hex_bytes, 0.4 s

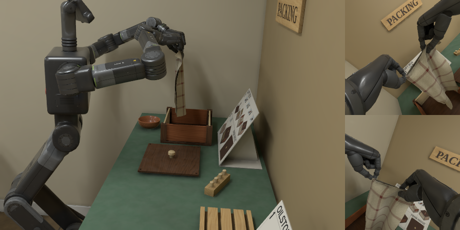R 45 310 1886, 46 80 38, 83 -54 14, 0, tips 14 40 125, 18 52 126, 6 46 63, -10 43 56, -22 42 51. L 56 323 2003, 39 88 -26, -78 47 42, 0, tips 12 -41 123, 17 -51 124, 6 -45 63, -10 -43 56, -22 -42 51. Base. Camera 766, 1 32 95, 100 -3 0

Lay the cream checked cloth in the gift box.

800800800800800800FFF800800800800800800800800800800800800800800800800800800800800800FFF800800800800800800800800800800800800800800800800800800
